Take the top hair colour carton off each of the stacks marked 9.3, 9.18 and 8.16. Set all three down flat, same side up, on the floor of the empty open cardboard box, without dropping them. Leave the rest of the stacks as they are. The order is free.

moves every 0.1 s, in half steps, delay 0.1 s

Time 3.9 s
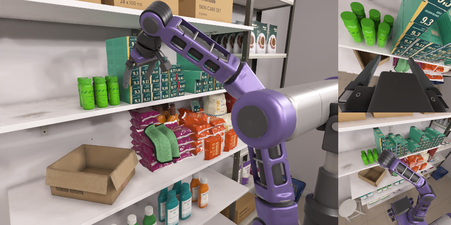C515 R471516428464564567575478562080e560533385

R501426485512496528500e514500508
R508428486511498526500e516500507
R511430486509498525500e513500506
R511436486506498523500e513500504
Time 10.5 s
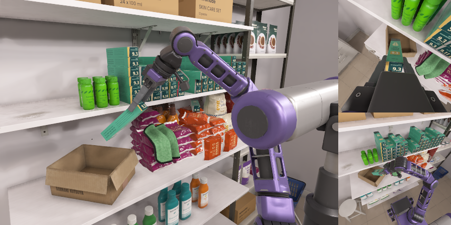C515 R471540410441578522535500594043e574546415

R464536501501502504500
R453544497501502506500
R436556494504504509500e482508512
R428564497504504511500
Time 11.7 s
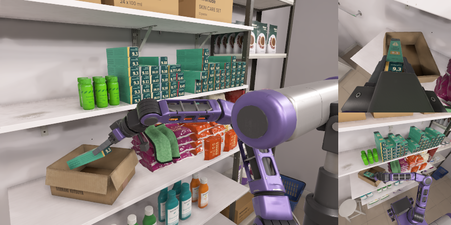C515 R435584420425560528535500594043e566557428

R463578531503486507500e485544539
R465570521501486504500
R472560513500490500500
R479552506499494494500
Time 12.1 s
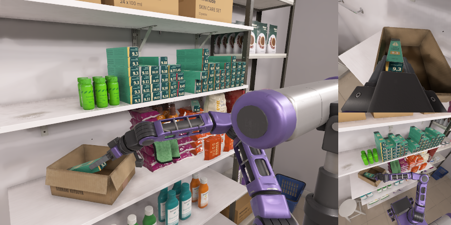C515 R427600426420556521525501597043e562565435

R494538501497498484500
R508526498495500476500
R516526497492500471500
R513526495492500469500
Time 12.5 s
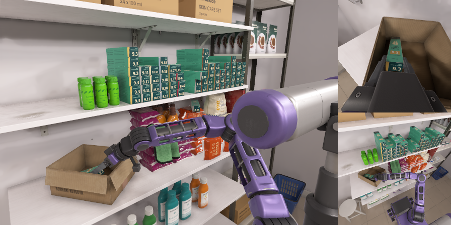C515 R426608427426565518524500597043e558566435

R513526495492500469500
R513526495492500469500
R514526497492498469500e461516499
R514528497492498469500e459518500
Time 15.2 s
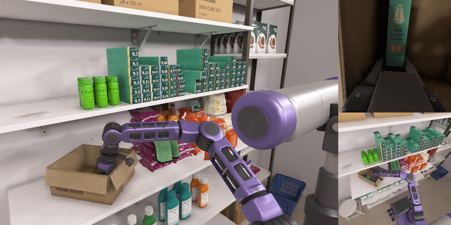C515 R435627424478598505523500597050e535573431

R500502502
hold
R500498500500500502500
R498486500501500506500
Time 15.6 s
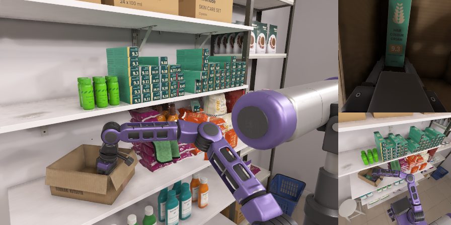C515 R435627424479598504523501597050e535573431

R496472501502500512500
R498458500505500517500
R502448502506500523500e548476505
R507442503506500529500e563476508
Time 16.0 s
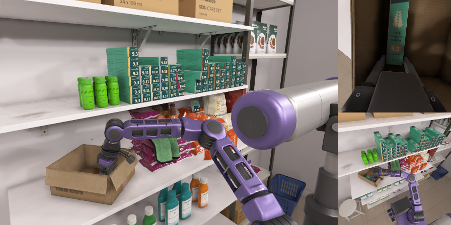C515 R435620424469595507523500597050e542568431

R509442502506500533500e571476509
R509444504509500535500e575480508
R510446510507500535500
R510436519507502535500
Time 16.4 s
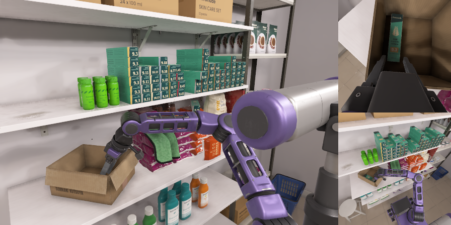C515 R436607425446584513523500597050e558564433

R512424528509502535516e570492503
R527422544508502529500
R545428556504500522500
R562442557503500514500
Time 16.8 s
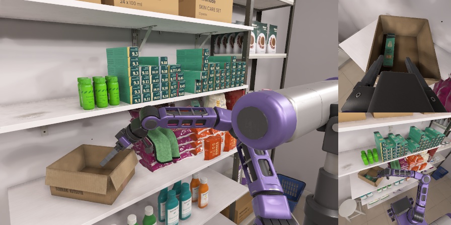C515 R441591433429568518524500597066e575563434

R574458557502500510500e580528515
R583464551501500506500e580534513
R588464544501500504500e576530504
R583452531500502502500e566516494
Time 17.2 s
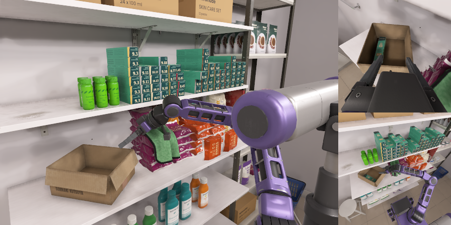C515 R459581445424562519524500597066e592569436

R579438520500506502500e554500484
R574428502500510500500
R569422489500514498500
R563418488499520496500
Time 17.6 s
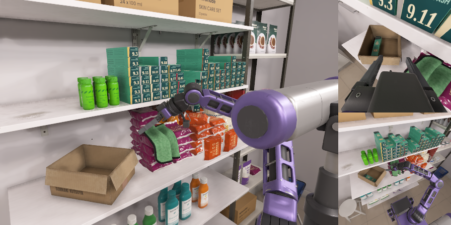C515 R476567447425561523530500595066e603566429

R560416495499524496500
R553414512498526498500e502458457
R544410530500526500500
R528408541500526500500
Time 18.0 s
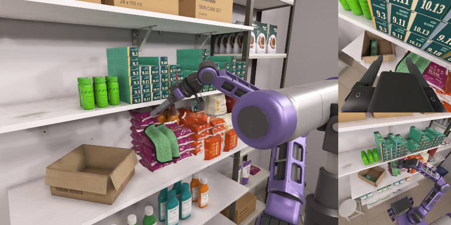C515 R489548448431563536547501588066e604557419

R517402537502528502500
R513400528505528505500
R520400519508526509500
R537406511510524510500e486472460
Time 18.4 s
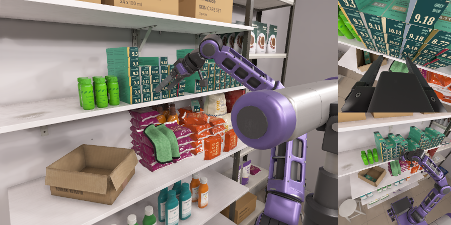C515 R494526455438560551564500577066e596545409

R550416505513522514500
R544428496512518512500
R526440487510514508500
R508458486505510503500
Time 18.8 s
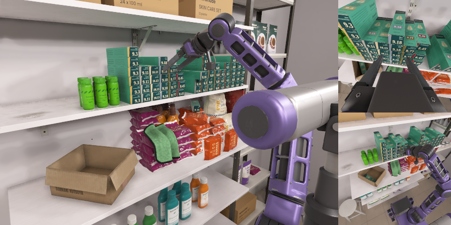C515 R503508455442550564574500567066e596541401

R504472491502506502500
R501486496
hold
hold
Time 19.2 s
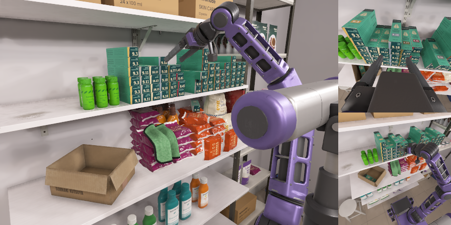C515 R504503453444549567577500564066e594540398

R496502501
R490502510500502500500
R479504520
R467504531
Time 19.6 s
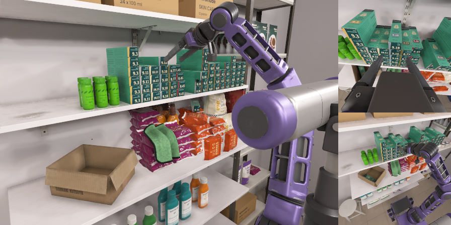C515 R502503455445549568577500563066e592539399

R461504540
R461502540502500500500
R468500537
R475500529
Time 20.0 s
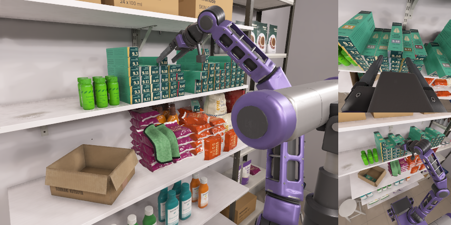C515 R494504463445549568577500563066e583538400

R479500526
R484500521
R489500514
R493500507
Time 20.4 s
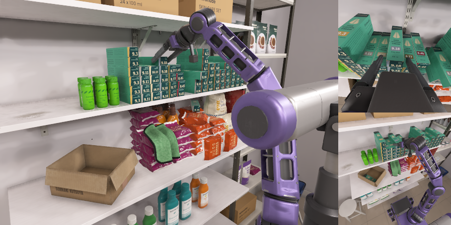C515 R490504468445548568577500563066e579539402

hold
R500498500
R502498500500502500460
R500500500500500500460
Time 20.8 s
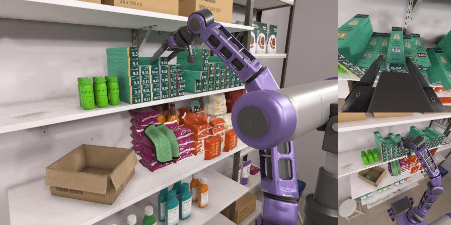C515 R489504469445548568578500563063e578538402

R500500500500500500460
R500500502500500500460
R500500500500500500490
R500500500500500500490
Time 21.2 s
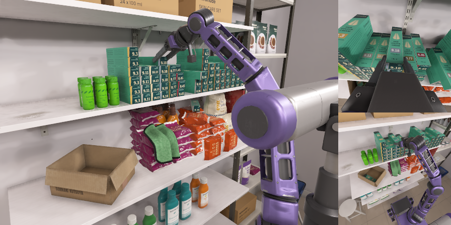C515 R489504469445548568578499563043e578539402

R500500500500500500490
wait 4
R509492492498500500500
R519486482e506500497
R530486466
R540488456498498500500
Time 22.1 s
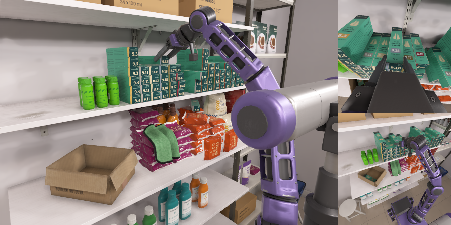C515 R492502466445549568578500563043e580538401

R555482445495492497500
R564478439492486491500
R568476432490478490500
R563476425490470488500e504492479
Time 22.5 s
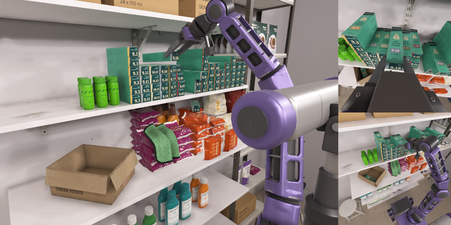C515 R504498453442554561572500569043e586537397

R546478422490466490500e494488471
R525480418494464491500e486486468
R503488418497464493500e482488471
R483496420497464494500e483492477
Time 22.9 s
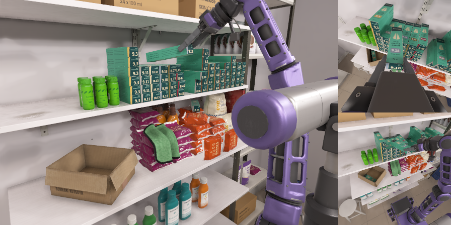C515 R513494436433562541553500585043e584535391

R463508426497464493500e485494485
R452524432496464491500e489498496
R444542440496466489500
R444560450495468487500
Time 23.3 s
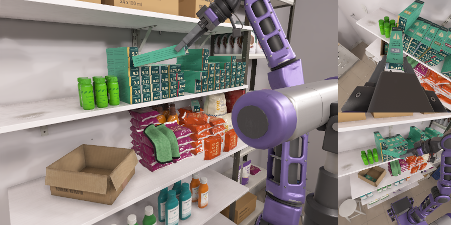C515 R504498420430568520528500596043e581534390

R450580465497472482500
R461594479499478482500
R472600491499484484500
R480602502498490488500
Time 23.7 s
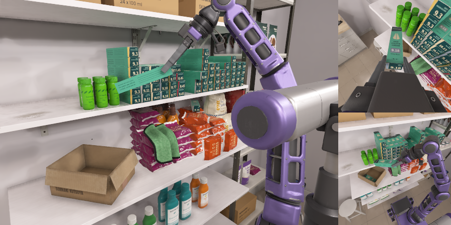C515 R493516413437577506509500600043e587537397

R482602512
R483602518500500502500
R480596524500504508500
R477586531501508514500
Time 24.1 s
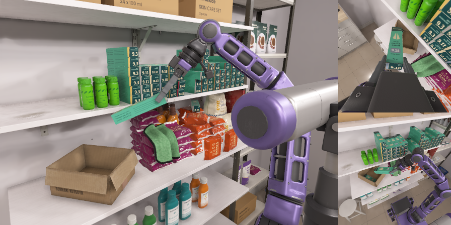C515 R489539416439579503506500600043e598544404

R475570531501510516500
R479556528501510516500
R482540524502508512500
R487524517502506508500
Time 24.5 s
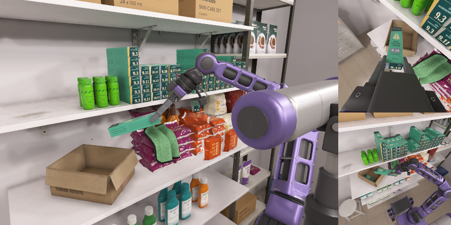C515 R484554422431572508512501599043e606549407

R493512507
R498502502500502502500
hold
hold
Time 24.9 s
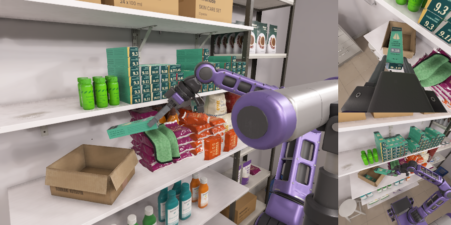C515 R483557423429570510515500599043e607549407

R491512506501502504500
R480524512502504508500
R467536519502508508500
R455546521502510508500
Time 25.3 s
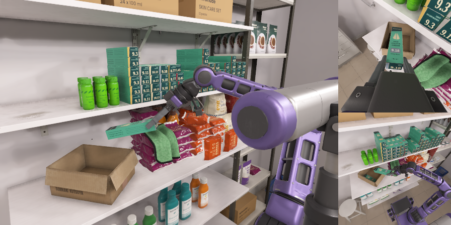C515 R479560425427568512517500599043e607549407

R439556522502508508500
R427560522501508506500
R419564522501508504500
R414564520
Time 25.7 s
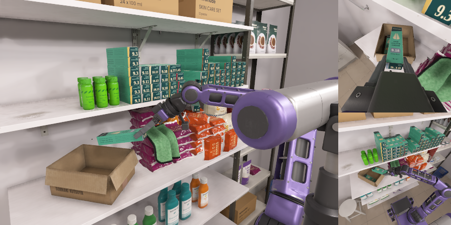C515 R465573430426564517523500597043e597544406

R417566522501502504500
R421568523501502504500
R426570528502502502500
R430570538502500500500e423512533
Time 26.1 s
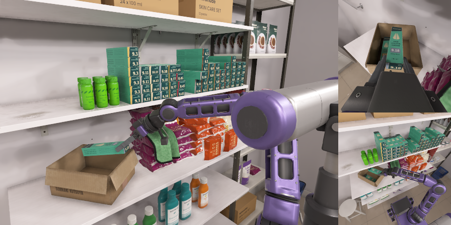C515 R447588435425563519525501597043e579542408

R442564550499500496500e433532554
R457558561498498490500e443544562
R471550563498496488500
R480546557497498486500
